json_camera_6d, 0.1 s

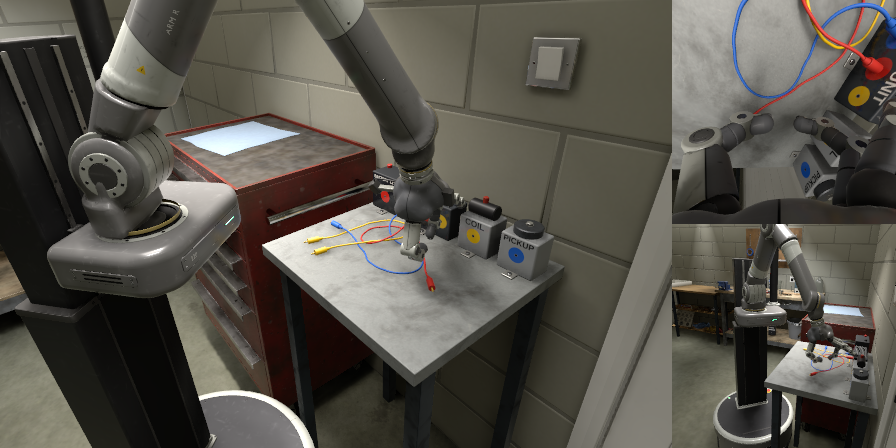R 188 40 843, 24 73 64, 51 -66 56, 24, tips 0 -25 158, 30 124 157, 0 22 160, -30 125 157. Base. Camera 1356, -5 -88 -47
{"arm": {"position": [0.188, 0.040, 0.843], "rotation": [-0.827, -0.190, 0.528, 0.506, -0.659, 0.556], "gripper": 0.024, "thumb": [0.000, -0.025, 0.158], "index": [0.030, 0.124, 0.157], "middle": [0.000, 0.022, 0.160], "ring": [-0.030, 0.125, 0.157]}, "base": [0.000, 0.000, 0.000]}

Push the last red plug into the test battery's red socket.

{"arm": {"position": [0.189, 0.056, 0.827], "rotation": [-0.670, -0.272, 0.691, 0.700, -0.541, 0.466], "gripper": 0.024, "thumb": [0.000, -0.026, 0.158], "index": [0.030, 0.124, 0.157], "middle": [0.000, 0.022, 0.160], "ring": [-0.030, 0.125, 0.157]}, "base": [0.000, 0.000, 0.000]}
